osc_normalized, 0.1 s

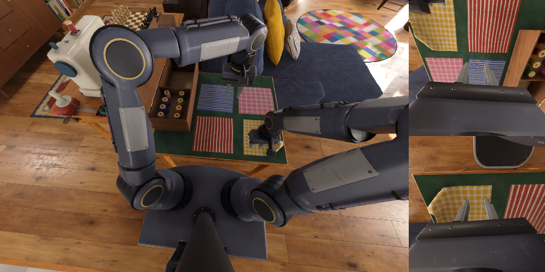R 294 -212 58, 0 -1 -100, -8 100 -1, 35. L 443 -71 225, 2 0 -100, 4 100 0, 33. Base. Head 6 64. Camera 33 5 656, 43 4 -90, 10 -99 0

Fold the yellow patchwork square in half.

[-0.022, 0.030, -0.052, 0.005, 0.000, -0.021, 0.37, 0.018, -0.110, -0.088, 0.002, 0.012, 0.018, 0.40, 0.000, 0.000, 0.000, 0.000, 0.000]
